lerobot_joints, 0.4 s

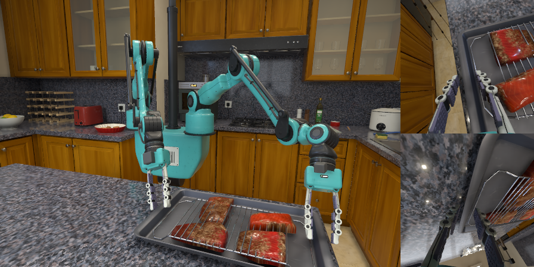R joints -36 53 147 0 57 41, 601 235 36, 43 32 -85, 2 93 36, 35. L joints 49 65 131 27 69 124, 613 683 35, 55 -1 -84, -3 -100 0, 42. Torso joints 285. Camera 1204 549 382, -94 -29 -19, -30 95 1
{"right_j1.pos": -35.8, "right_j2.pos": 53.4, "right_j3.pos": 146.6, "right_j4.pos": 0.3, "right_j5.pos": 57.5, "right_j6.pos": 41.4, "right_grip.pos": 30, "left_j1.pos": 48.9, "left_j2.pos": 65.3, "left_j3.pos": 130.6, "left_j4.pos": 26.8, "left_j5.pos": 69.2, "left_j6.pos": 124.4, "left_grip.pos": 36, "t1.pos": 285.4}

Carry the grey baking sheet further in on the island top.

{"right_j1.pos": -35.8, "right_j2.pos": 54.2, "right_j3.pos": 146.7, "right_j4.pos": 0.3, "right_j5.pos": 57.5, "right_j6.pos": 41.4, "right_grip.pos": 0, "left_j1.pos": 48.8, "left_j2.pos": 65.9, "left_j3.pos": 130.6, "left_j4.pos": 26.7, "left_j5.pos": 69.2, "left_j6.pos": 124.5, "left_grip.pos": 2, "t1.pos": 285.4}
